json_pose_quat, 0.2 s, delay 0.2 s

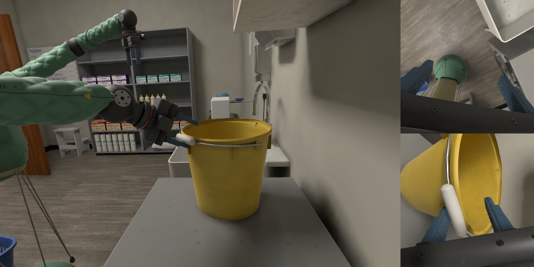R 551 -787 1120, 86 -11 -50, 50 -6 87, 57. L 699 -119 1360, 0 0 -100, 0 -100 0, 110. Camera 215 -1269 1277, 59 76 -26, 78 -63 -6
{"right": {"position": [0.551, -0.787, 1.120], "rotation": [0.375, 0.650, 0.573, 0.331], "gripper": 0.057}, "left": {"position": [0.699, -0.119, 1.360], "rotation": [0.001, -1.000, 0.000, 0.001], "gripper": 0.110}}

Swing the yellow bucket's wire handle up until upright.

{"right": {"position": [0.559, -0.789, 1.163], "rotation": [0.375, 0.650, 0.572, 0.331]}, "left": {"position": [0.700, -0.119, 1.359], "rotation": [0.002, -1.000, 0.000, 0.001]}}
